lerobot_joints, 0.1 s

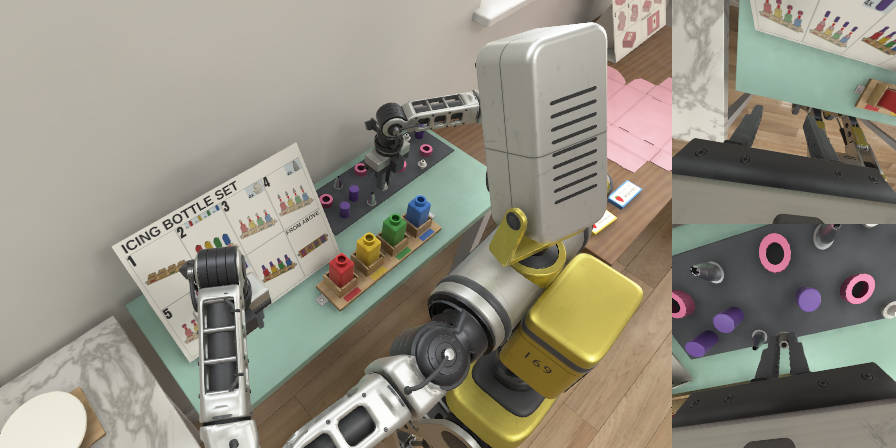R joints 83 41 -90 97 -96 87 -121, 466 -179 53, 0 -1 -100, -6 -100 1, 14. L joints 114 87 -95 122 101 -105 34, 320 370 193, 1 0 -100, -5 -100 0, 57. Torso joints 414. Base. Camera -37 497 947, 43 -43 -79, -70 -71 0
{"right_j1.pos": 83.4, "right_j2.pos": 41.2, "right_j3.pos": -89.7, "right_j4.pos": 96.6, "right_j5.pos": -95.8, "right_j6.pos": 86.7, "right_j7.pos": -121.2, "right_grip.pos": 12, "left_j1.pos": 114.3, "left_j2.pos": 86.7, "left_j3.pos": -95.2, "left_j4.pos": 121.7, "left_j5.pos": 101.0, "left_j6.pos": -105.2, "left_j7.pos": 33.7, "left_grip.pos": 52, "t1.pos": 413.9, "forward.pos": 0.0, "left.pos": 0.0, "turn_left.pos": 0.0}

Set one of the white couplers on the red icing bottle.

{"right_j1.pos": 86.9, "right_j2.pos": 39.1, "right_j3.pos": -87.5, "right_j4.pos": 99.1, "right_j5.pos": -92.7, "right_j6.pos": 91.1, "right_j7.pos": -115.1, "right_grip.pos": 0, "left_j1.pos": 114.3, "left_j2.pos": 86.7, "left_j3.pos": -95.2, "left_j4.pos": 121.7, "left_j5.pos": 101.0, "left_j6.pos": -105.2, "left_j7.pos": 33.6, "left_grip.pos": 52, "t1.pos": 413.9, "forward.pos": 0.0, "left.pos": 0.0, "turn_left.pos": 0.0}
